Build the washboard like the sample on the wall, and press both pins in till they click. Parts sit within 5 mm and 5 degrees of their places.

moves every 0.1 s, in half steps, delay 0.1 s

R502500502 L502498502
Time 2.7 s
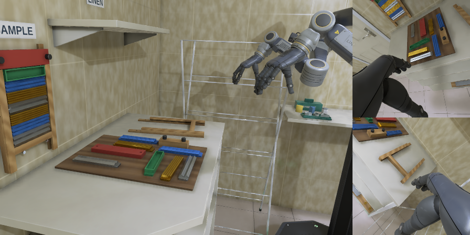C516 R590547580500600500401500488096t515488623i521606624m504606625r487607622l472604602e643526524 L581536462500600500599500512096t515512623i521394624m504394625r487393622l472396602e655530423

hold
Ri501500500r500489501l500498501
Ri502500500m501500500r500458494l502476507
Rm502500500r502437467l506446496
Rm502500500r503451448l507440468
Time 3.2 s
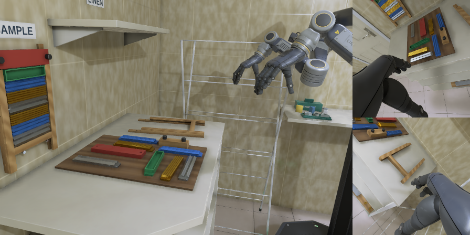C516 R590547580500600500401500488096t515488623i522605624m504606625r487588622l472596606e644526524 L581536462500600500599500512096t515512623i521394624m504394625r487393622l472396602e655530423

Ri501500500l505464455
Rl501490466
Rl500501485
Rr500501495
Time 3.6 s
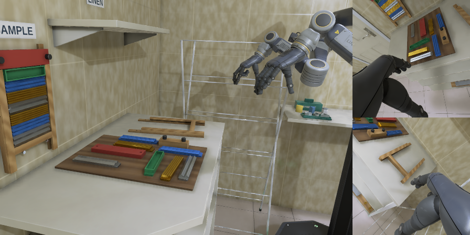C516 R590547580500600500401500488096t515488623i524605624m506606625r490539571l479538564e644526524 L581536462500600500599500512096t515512623i521394624m504394625r487393622l472396602e655530423

Rl500501497 B502501501
B506503504
B513506507
B520510511
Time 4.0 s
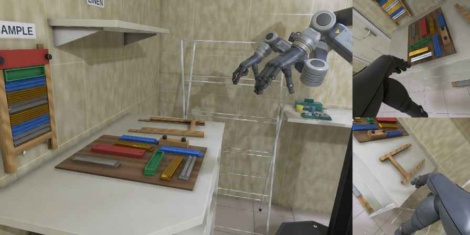C516 R588547578500600500401500487096t515488623i524605624m506606625r490540566l478539560e642526523 L581535461500600500599500513096t515512623i521394624m504394625r487393622l472396602e654530422

B526513514
B531515517
B536518520
B541521523
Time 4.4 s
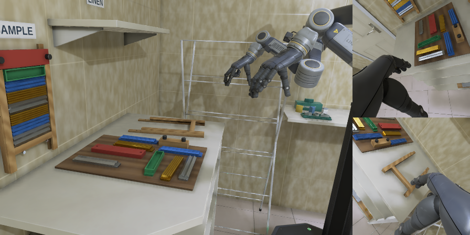C516 R574547565500600500402500482096t515488623i524605624m506606625r490540566l478539560e633526514 L572536447500600500598500518096t515512623i521394624m504394625r487393622l472396602e649530413

B545523525
B548524527
B551526529
B554527530
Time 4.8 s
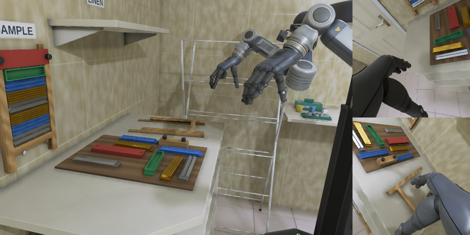C516 R553547541500600500403500474096t515488623i524605624m506606625r490540566l478539560e616526495 L560536423500600500597500526096t515512623i521394624m504394625r487393622l472396602e640530397

B555528531
R502498502 B556528532
B556529532
B555528531
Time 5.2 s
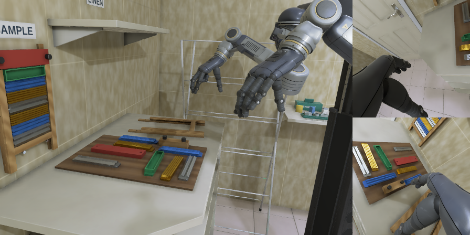C516 R530547510500600500406500465096t515488623i524605624m506606625r490540566l478539560e597526471 L549536393500600500594500535096t515512623i521394624m504394625r487393622l472396602e631530375

B553527530
B551526529
B548525527
B545523525
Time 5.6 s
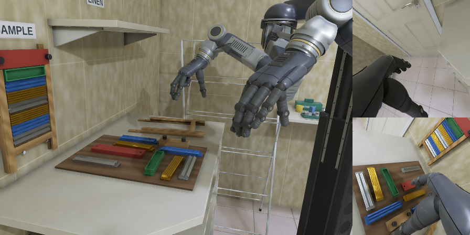C516 R511547478500600500410500456096t515488623i524605624m506606625r490540566l478539560e582526446 L541536364500600500590500544096t515512623i521394624m504394625r487393622l472396602e624530353

B541520523
B536518520
B531515517
B525512514
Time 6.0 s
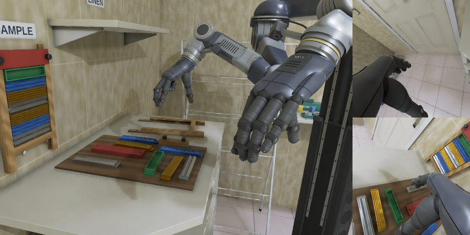C516 R499547454500600501413501450096t515488623i524605624m506606625r490540566l478539560e571526425 L536536342500600500587500550096t515512623i521394624m504394625r487393622l472396602e620530336

B519509511
B513507507
B507504504
hold
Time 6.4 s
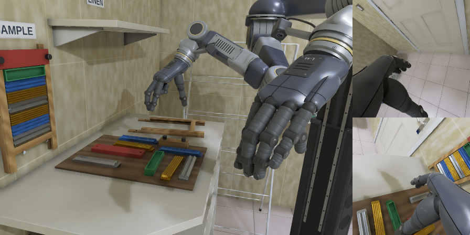C516 R494547443500600501415501448096t515488623i524605624m506606625r490540566l478539560e566526415 L535536332500600500585500552096t515512623i521394624m504394625r487393622l472396602e619530328

hold
hold
hold
hold
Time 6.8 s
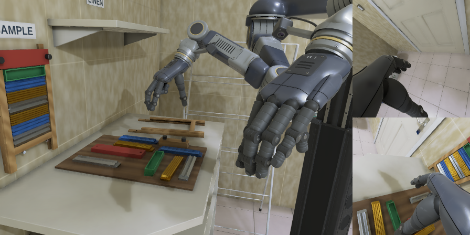C516 R495547444500600500415500448096t515488623i524605624m506606625r490540566l478539560e566526414 L536535333500600500585500552096t515512623i521394624m504394625r487393622l472396602e619530327

hold
hold
hold
hold
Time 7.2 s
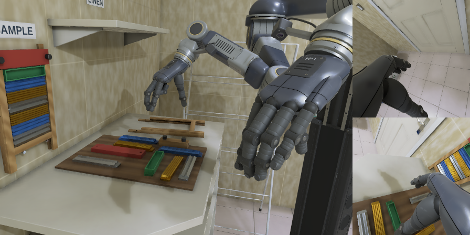C516 R494547443500600500415500448096t515488623i524605624m506606625r490540566l478539560e566526414 L535536332500600500585500552096t515512623i521394624m504394625r487393622l472396602e619530327

R501504504 L501502504
R500518502e500518500 L500516502e498518500
R500534502e500534500 L500534502e498534500
R500544502e500544502 L500544502e500544502
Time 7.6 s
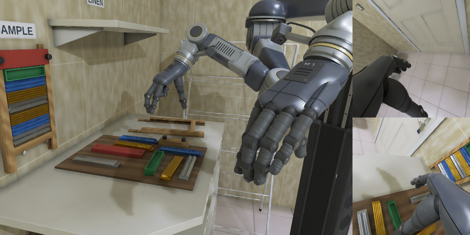C516 R495550443500600500415500448096t515488623i524605624m506606625r490540566l478539560e567528414 L535539332500600500585500552096t515512623i521394624m504394625r487393622l472396602e619532327

R500548502e502544502 L500546502e503544504
R500544502e502542502 L503542504e502542502
R501534504e498536498 L503534504e498536498
R503520504e491528495 L501520504e493526495
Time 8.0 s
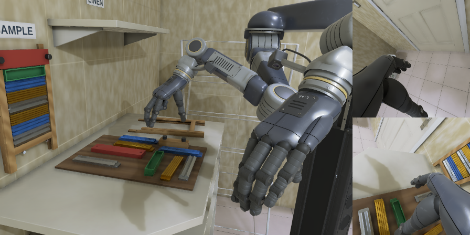C516 R494560443500600500415500448096t515488623i524605624m506606625r490540566l478539560e567538415 L535549332500600500585500552096t515512623i521394624m504394625r487393622l472396602e619541328

L500506502
L500498502
hold
hold
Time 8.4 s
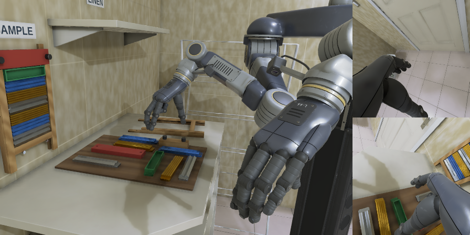C516 R494562443500600500415500448096t515488623i524605624m506606625r490540566l478539560e566541414 L535551332500600500585500552096t515512623i521394624m504394625r487393622l472396602e619545327

hold
R481506507500492500500t500507501i500489501m500493500
R457512511500484500500t500512501i500485501m500488500
R434518517500478500500t500512501i500487500m500488500
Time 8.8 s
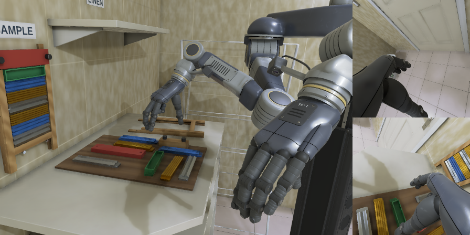C516 R492563444500600501417500444093t515492624i524598626m506602625r490540566l478539560e564541415 L536551332500600500585500552096t515512623i521394624m504394625r487393622l472396602e619545327

R419524522500470500500t500512500i500489500m500488500
R411526523498466500500t500513500i500490500m500488500e397490536
R407526524498466500500t500511500i500495500m500489500e402486541
R407526524498466502500t500505500i500496500m500495500
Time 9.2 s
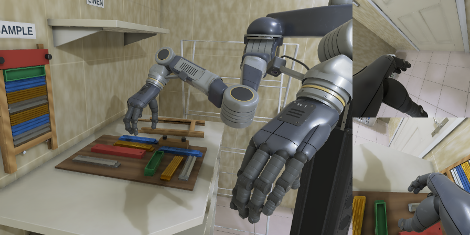C516 R473568448501600500432501426060t515509624i524583625m506586625r490540566l478539560e543540420 L535551332500600500585500552096t515512623i521394624m504394625r487393622l472396602e619545327

R408526522500466502500t500499500i500499500m500499500
R410528521500468502500t501513499i500492500m500494499r500500499l501500499
R412532521498468502500t500502500i500499500m500498500r499500500l501500500
R416536520498468502500t501514498i499493499m500492498r500500499l500500499
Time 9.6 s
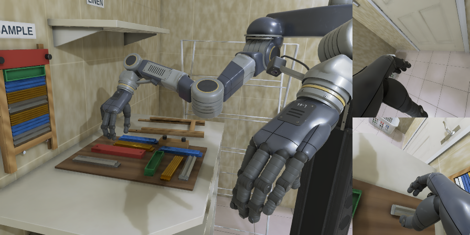C516 R452575453501600501453501412046t516517624i524578626m506579625r490540566l479539559e524538434 L535551332500600500585500552096t515512623i521394624m504394625r487393622l472396602e619545327

R420542518500470502500t499495500i500503500m500501500r500500501l500500501
R432550516500476502500
R447556513498482502500m500504501
R471550507498490502500e478494550
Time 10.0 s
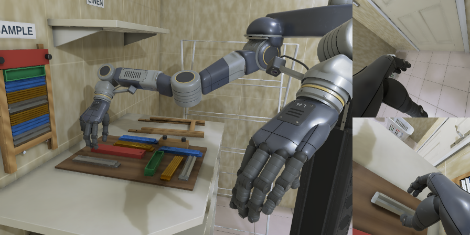C516 R436585456502600500473501404050t515515624i524580625m506579625r490540566l479539560e509535452 L535551333500600500585500552096t515512623i521394624m504394625r487393622l472396602e619545327

R492538501501496504500
R502518498
R504504497
hold
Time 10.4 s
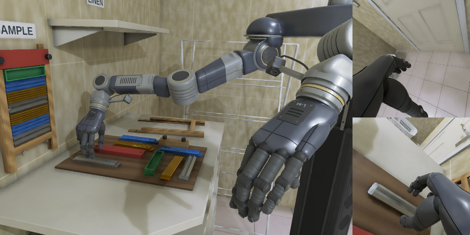C516 R433592457500600500477500403052t515513624i524580625m506580625r490540567l479539560e507535459 L535551333500600500585500552096t515512623i521394624m504394625r487393622l472396602e619545327

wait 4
R504498501
hold
hold
hold
R504508499t500506500i500495500m500495500
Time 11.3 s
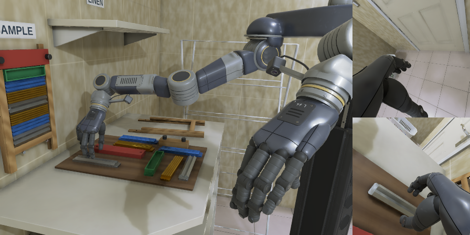C516 R433592457500600500477500403052t515513624i524580625m506580625r490540567l479539560e507535458 L535551333500600500585500552096t515512623i521394624m504394625r487393622l472396602e619545327

R506520497498500498500
R506528497i500495500m500495500
R502528500t500504500i500495500m500495500
R502520500t500504500i500495500m500495500
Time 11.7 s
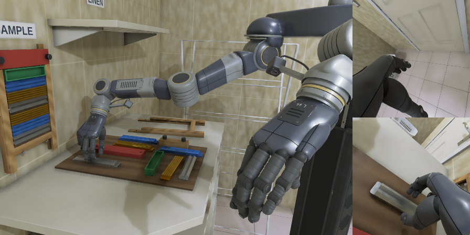C516 R434597456501600500477500403041t515519624i524575626m506575625r490540567l479539560e507537459 L535551333500600500585500552096t515512623i521394624m504394625r487393622l472396602e619545327

R502512500i500495500m500495500
Rt500504500i500494500m500495500
R504500501t500504500i500494500m500495500
Rt500504500i500494500m500495500
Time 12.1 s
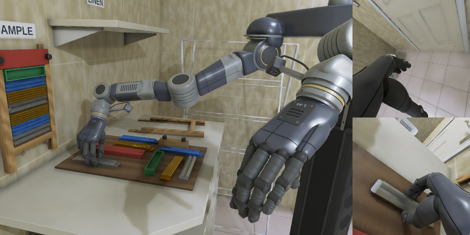C516 R434600456501600500477500403030t515523624i524568626m506568625r490540567l479539560e507538461 L535551333500600500585500552096t515512623i521394624m504394625r487393622l472396602e619545327

Rt500503499i500498499m500499499r500500499
Rt501510498i499496499m500497499r500500498l500500498
Rt502517496i499493498m500495498r500500497
Rt502518496i499492498m500493498r500500497l501500497
Rt502518496i499490497m500492497r500500497
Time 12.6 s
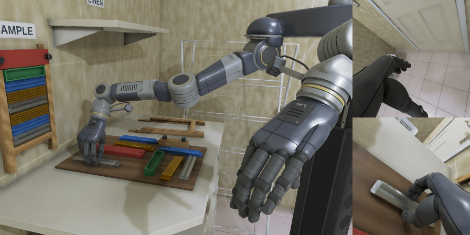C516 R434600456501600500477500403028t515524624i524566626m506567625r490540565l478539558e507538460 L535551333500600500585500552096t515512623i521394624m504394625r487393622l472396602e619545327

R502494500m500491497r500500497l501501497
R502476500r500500497
R503454506500502500500r500500497l500500498
R508434525500510500500m499492497r500501497l500500498
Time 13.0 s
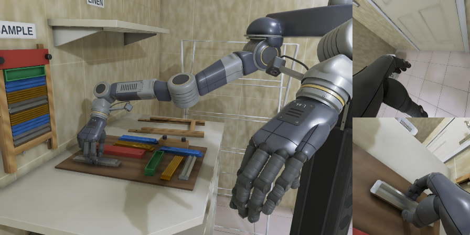C516 R434598456501600500477500403027t515524624i524566625m507566625r490540561l479540555e507538460 L535551333500600500585500552096t515512623i521394624m504394625r487393622l472396602e619545327

R512426547500518500500
R518440572500526500500r500501498l500501498e500488490
R521462590500532500500e500494498
R522478596500536500500e497502509
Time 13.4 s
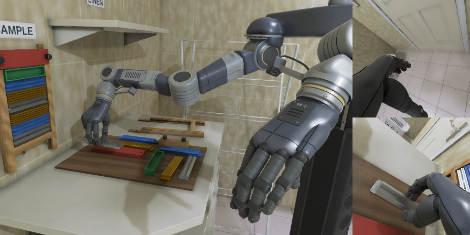C516 R436584466500600499464500407027t515524624i524566625m506566625r490541558l479540553e508535456 L535551333500600500585500552096t515512623i521394624m504394625r487393622l472396602e619545327

R523488598500536500500r499501499l500501499e496506515
R523496598500536500500e495506521
R523498598502536498500
R523498598502536498500r500501499
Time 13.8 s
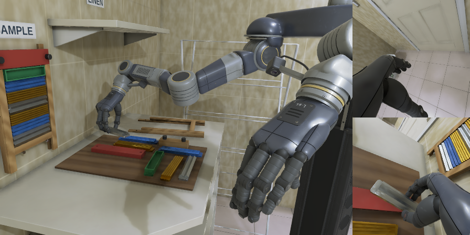C516 R440581485500600499442499418027t515524624i524566625m506566625r490541557l478541552e507536459 L535551333500600500585500552096t515512623i521394624m504394625r487393622l472396602e619545327

R523498598500536500500
R522498596500536502500
R522498596502536500500e491496532
R524496595500536500500
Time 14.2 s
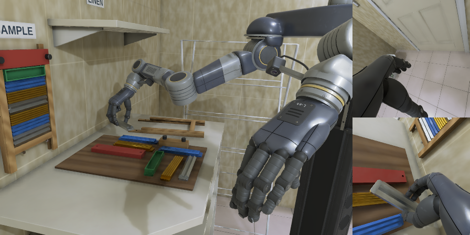C516 R445581509500600499420499441027t515524624i524566625m506566625r490542556l478542551e506537466 L535551333500600500585500552096t515512623i521394624m504394625r487393622l472396602e619545327

R522496596500536500500
R523498598502536500500
R523498598502536500500
R524498595500538500500e495492543
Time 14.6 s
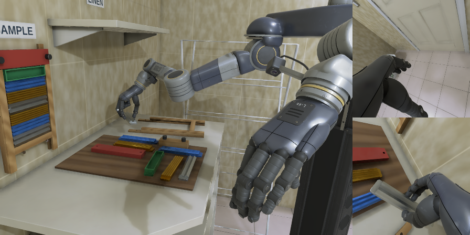C516 R450581531500600499406500465027t515524624i524566625m506566625r490542556l478542551e504537476 L535551333500600500585500552096t515512623i521394624m504394625r487393622l472396602e619545327

R522500596500536502500e496490545
R522506596502536502500e500496547
R524516591502536500500e502498548
R520532580500530500500
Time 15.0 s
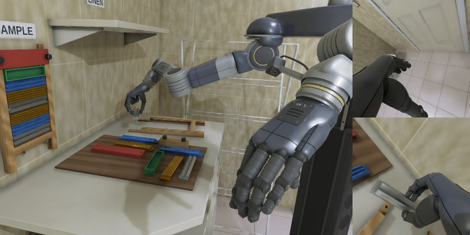C516 R454582553500600500400500493027t515524624i524566625m506566625r490542556l478542551e503535487 L535551333500600500585500552096t515512623i521394624m504394625r487393622l472396602e619545327

R517546566500524500500
R513548538502516500500
R504538511
R502520498
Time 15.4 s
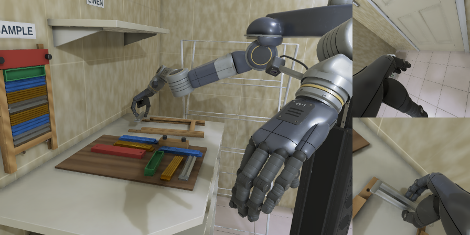C516 R458592568500600499401500512027t515524624i524566625m506566625r490542556l478542551e505538495 L535551333500600500585500552096t515512623i521394624m504394625r487393622l472396602e619545327

hold
hold
hold
R502498500
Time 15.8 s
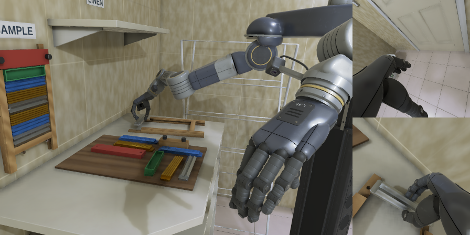C516 R458595568500600500401500513027t515524624i524566625m506566625r490542556l478542551e506539495 L535551333500600500585500552096t515512623i521394624m504394625r487393622l472396602e619545327

hold
R504504499
R506514497
R505520495
R503520495
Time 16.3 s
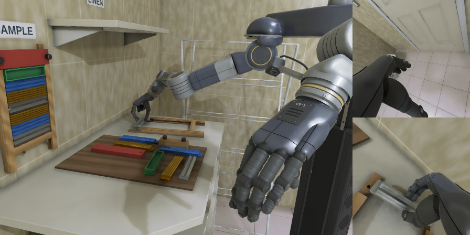C516 R458597567500600500401500513027t515524624i524566625m506566625r490542556l478542551e506540495 L535551333500600500585500552096t515512623i521394624m504394625r487393622l472396602e619545327

R504514499
R508506499
R512500498
R516500497
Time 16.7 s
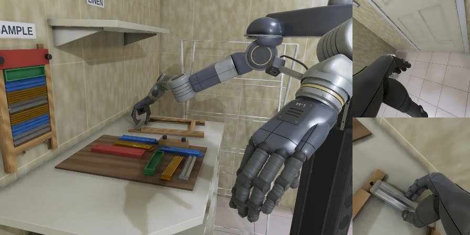C516 R458600567500600500401500513027t515524624i524566625m506566625r490542556l478542551e507542495 L535551333500600500585500552096t515512623i521394624m504394625r487393622l472396602e619545327

R522500496
R532500497e498502490
R544500497
R556500493
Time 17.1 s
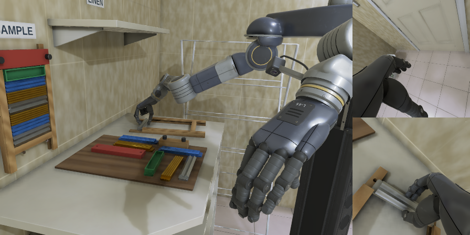C516 R463600566500600500401500513027t515525624i524566625m506566625r490542556l478542551e507543493 L535551333500600500585500552096t515512623i521394624m504394625r487393622l472396602e619545327

R561500492
R562498494
R562500494
R561500492e505508491
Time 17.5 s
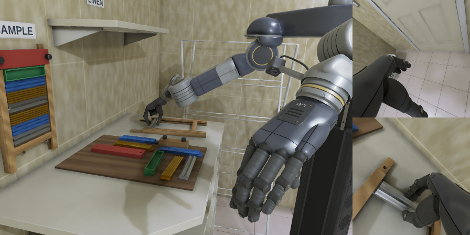C516 R475600565500600500401500513027t515524624i524566625m506566625r490542556l478542551e508546490 L535551333500600500585500552096t515512623i521394624m504394625r487393622l472396602e619545327

R561498492
R561498492
R560500494
R560500494
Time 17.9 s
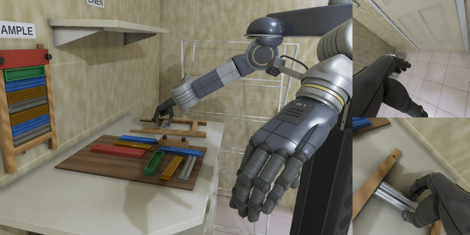C516 R489600563500600500401500513027t515524624i524566625m506566625r490542556l478542551e510548488 L535551333500600500585500552096t515512623i521394624m504394625r487393622l472396602e619545327

R562498494
R562498494e505508505
R552500493
R538498496
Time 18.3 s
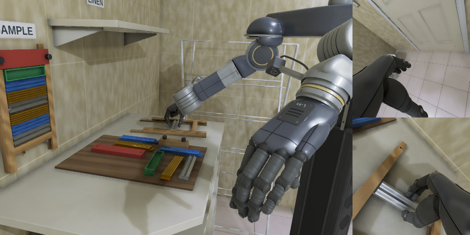C516 R502600562500600500401500513027t515524624i524566625m506566625r490542556l478542551e512551489 L535551333500600500585500552096t515512623i521394624m504394625r487393622l472396602e619545327

R526498498
hold
hold
hold
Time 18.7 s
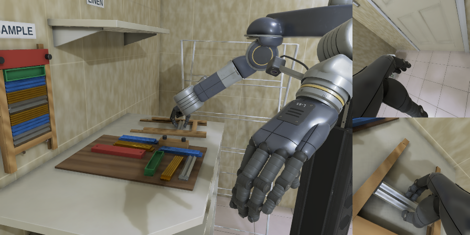C516 R507600561500600500401500513027t515524624i524566625m506566625r490542556l478542551e513553490 L535551333500600500585500552096t515512623i521394624m504394625r487393622l472396602e619545327

hold
R504500499t501514496i499493498m500494498
R506500499t500505499i500498499m500498499
R506498499t500499500i500501500m500501500
R506498501500500498500t500498500i500502500m500502500
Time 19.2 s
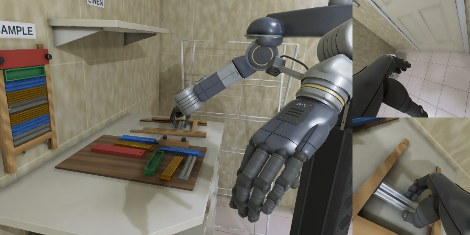C516 R508600561500600500401500513028t515524624i524566625m506567625r490542556l478542551e513553490 L535551333500600500585500552096t515512623i521394624m504394625r487393622l472396602e619545327

R504494501498500490500t500497500i500503500m500503500
R502492500497500480500t500496500i500504500m500504500
R500488500496500474500t500495500i500508500m500507500r500500503l501498502
R504488499497500472500r500499504l500499503
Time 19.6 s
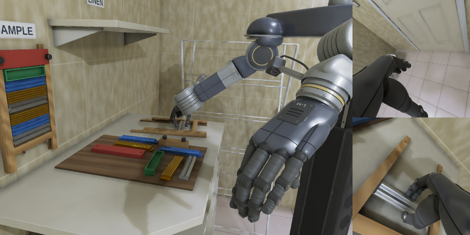C516 R509599561508600499401508513035t515521624i524570625m506570625r490542556l478542551e513553490 L535551333500600500585500552096t515512623i521394624m504394625r487393622l472396602e619545327

R518490497499500480500r500500505l500498506
R532494497499500492500r500500504
R540498495r500500503l500500503e503502504
R540500495r500500502l501500502
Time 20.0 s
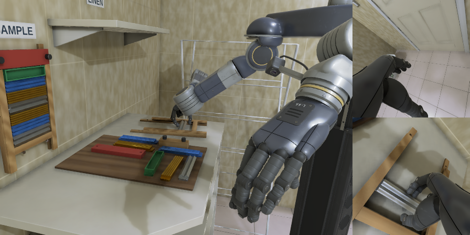C516 R512597560523597497403523512044t515517624i524577625m506576625r490542562l478539557e513553490 L535551333500600500585500552096t515512623i521394624m504394625r487393622l472396602e619545327

R536500496r500500502
R532500497
R518498499r500499501l500500501
Rr500499501
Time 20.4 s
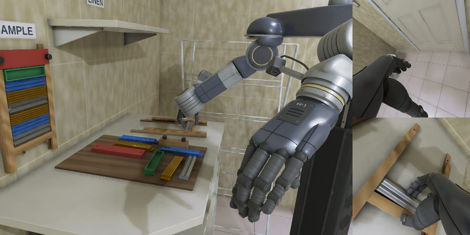C516 R520598559522597497403523512045t515517624i524577625m506576625r490542564l479539559e514554491 L535551333500600500585500552096t515512623i521394624m504394625r487393622l472396602e619545327

hold
R502500500r500499501
R502498500t500496500i500503500m500504500
R500492500
R498484500t500497500
